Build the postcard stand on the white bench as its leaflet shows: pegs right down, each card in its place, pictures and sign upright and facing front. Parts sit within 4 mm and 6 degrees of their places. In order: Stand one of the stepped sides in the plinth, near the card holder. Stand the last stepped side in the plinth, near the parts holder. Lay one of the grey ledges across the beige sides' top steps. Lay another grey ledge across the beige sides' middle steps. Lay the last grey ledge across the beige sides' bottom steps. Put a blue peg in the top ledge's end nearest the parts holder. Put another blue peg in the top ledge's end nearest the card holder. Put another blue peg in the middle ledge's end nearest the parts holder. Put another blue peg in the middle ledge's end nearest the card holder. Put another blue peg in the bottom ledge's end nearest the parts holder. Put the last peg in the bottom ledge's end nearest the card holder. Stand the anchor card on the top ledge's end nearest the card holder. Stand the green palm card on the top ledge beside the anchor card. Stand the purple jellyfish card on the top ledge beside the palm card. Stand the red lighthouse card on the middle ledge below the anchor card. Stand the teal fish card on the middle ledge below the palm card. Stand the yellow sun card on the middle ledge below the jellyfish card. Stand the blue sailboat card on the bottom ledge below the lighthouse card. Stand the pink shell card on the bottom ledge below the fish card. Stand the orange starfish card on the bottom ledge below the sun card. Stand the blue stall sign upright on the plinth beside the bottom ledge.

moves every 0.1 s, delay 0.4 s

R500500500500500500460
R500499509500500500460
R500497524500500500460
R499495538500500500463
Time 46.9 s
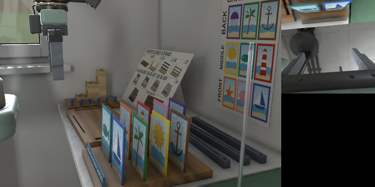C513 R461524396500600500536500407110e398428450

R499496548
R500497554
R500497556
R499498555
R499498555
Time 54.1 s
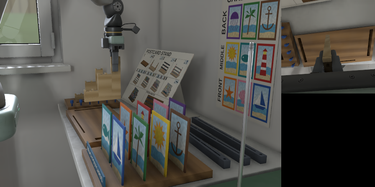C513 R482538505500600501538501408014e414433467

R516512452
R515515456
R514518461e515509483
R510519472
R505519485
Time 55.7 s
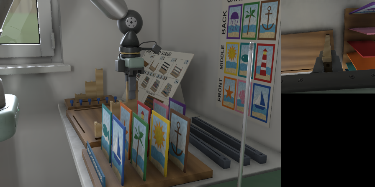C513 R498553463500600500541500409014e427439453

R501505500
R500505500
R500507500
R499509500
R499505500500500499500
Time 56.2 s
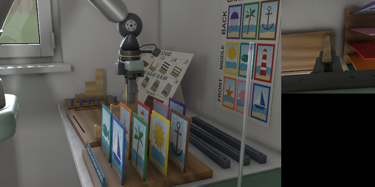C513 R498555463500600500541500409014e428440453

R500501500
hold
hold
R500501500500500500520
hold
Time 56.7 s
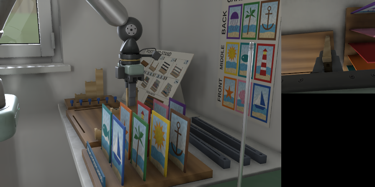C513 R497558463500600500541500409014e429441453

hold
hold
hold
R500490500
R500475500
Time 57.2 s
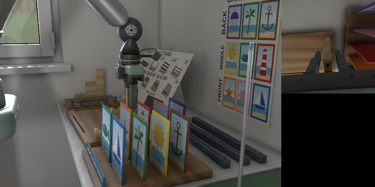C513 R497558462500600500541500409034e429441453

R500465500
R500463501
R497467508
R493473519
R489481533500500500500
R485487543
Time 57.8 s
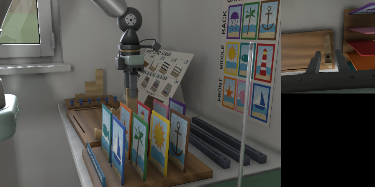C513 R498547463500600500541500409034e422437454

R484491548500501500500
R483494549
R482496550
R482497549
R483498550500501500500
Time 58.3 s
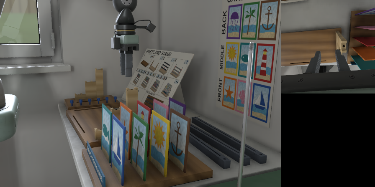C513 R492535479501600500540500409034e414432461

R483498550
R483499550
R482500549501501500500
R482500549e507504512
R483500549
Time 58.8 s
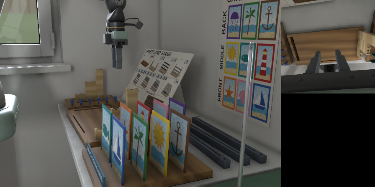C513 R482533506501600499539499408034e412432469

R483500550
R482501550500501501500
R482501549
R483502549
R482502550
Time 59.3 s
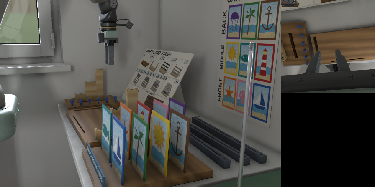C513 R472533533501600500538500408034e415434477

R482502550501501500500
R482503549
R483503549
R484505544
R486506538
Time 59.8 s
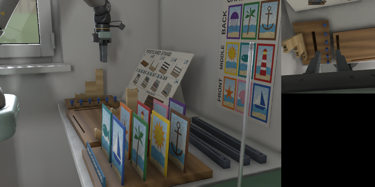C513 R462534561500600500537500407034e419440491

R491507526500501500500
R496510513
R499509504
hold
hold
